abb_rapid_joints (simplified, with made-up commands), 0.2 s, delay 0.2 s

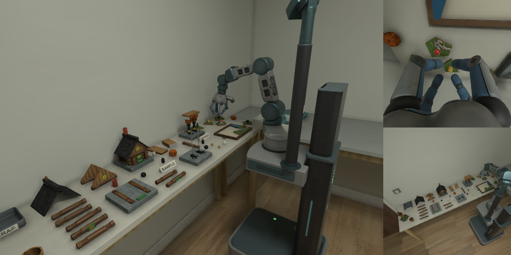R joints 60 -58 9 107 9 48 -56, 564 -194 104, 27 -11 -96, 67 74 11, 35, tips 0 -27 157, 27 0 158, 0 27 157, -27 0 157. Torso joints 532. Base. Camera -292 1153 562, 60 -73 -34, -78 -62 -4
MoveAbsJ [59.7,-57.9,9.3,106.6,8.6,47.6,-55.9], v10, fine, tool0;
g_MoveTo 34.9;
Set_thumb [0.0,-27.0,157.4];
Set_index [27.0,0.0,157.5];
Set_middle [0.0,27.0,157.4];
Set_ring [-26.9,0.0,157.3];
Set_torso [531.6];
Set_base [0.0,0.0,0.0];

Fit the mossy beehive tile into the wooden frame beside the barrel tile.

MoveAbsJ [45.6,-36.8,34.1,71.1,-0.1,74.0,-61.1], v800, fine, tool0;
Set_thumb [0.0,-27.2,157.4];
Set_index [26.6,0.0,157.4];
Set_middle [0.0,27.1,157.3];
Set_ring [-26.8,0.0,157.1];
Set_base [-0.1,0.0,0.0];
